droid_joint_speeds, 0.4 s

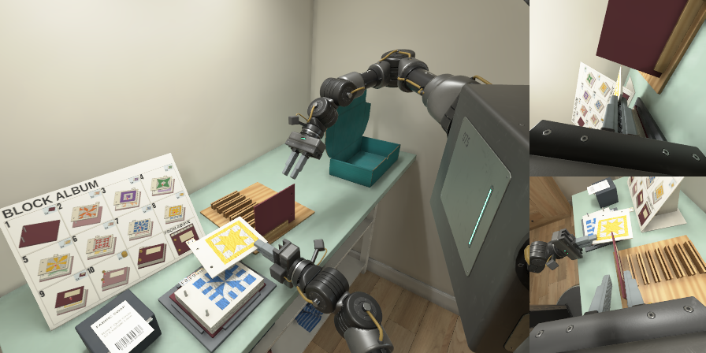R joints 110 71 -118 124 -35 8 -97, 487 -281 195, 34 63 -70, 88 -47 0, 22. L joints 9 2 -59 103 34 -18 -85, 517 -71 84, 90 -43 0, -5 -9 -99, 3. Torso joints 766. Base. Camera 299 459 620, 30 -82 -50, -95 -32 -5

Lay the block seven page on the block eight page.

[0.00, 0.00, 0.00, 0.00, 0.00, 0.00, 0.00, 0.80, -0.23, -0.09, 0.02, 0.14, 0.37, 0.07, -0.36, 1.00, 0.000, 0.000, 0.000, 0.000]
